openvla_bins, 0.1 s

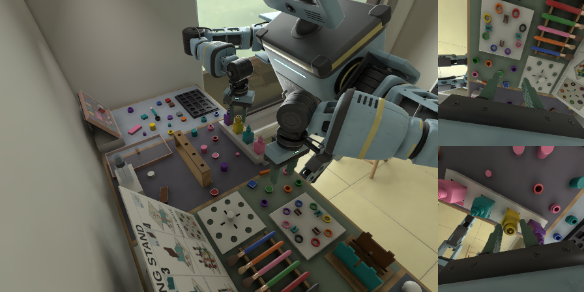R 78 -113 946, 3 73 68, -95 -20 25, 37. L 172 78 632, 3 73 68, -85 38 -36, 48. Base. Camera 666, -3 -73 -68

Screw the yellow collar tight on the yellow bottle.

128 128 128 127 98 100 86 128 128 128 128 128 128 112 128 128 128
